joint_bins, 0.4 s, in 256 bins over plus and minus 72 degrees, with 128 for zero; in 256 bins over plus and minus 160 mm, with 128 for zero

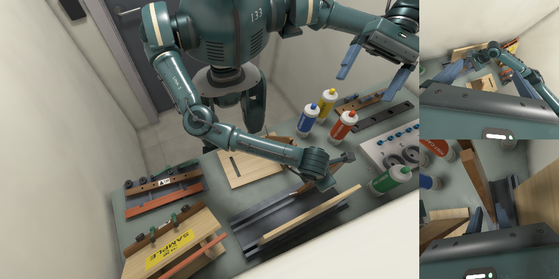R joints 72 -10 -75 48 83 -76 -50, 505 163 139, -10 39 -91, 97 22 -1, 30. L joints 53 62 -10 126 -85 83 37, 420 216 442, 56 -58 -59, -44 -81 38, 110. Torso joints 485. Base. Camera 707 -159 842, -52 2 -86, 21 97 -10

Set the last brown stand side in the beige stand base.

124 121 127 116 126 133 123 69 128 128 128 128 128 128 128 255 128 128 128 128
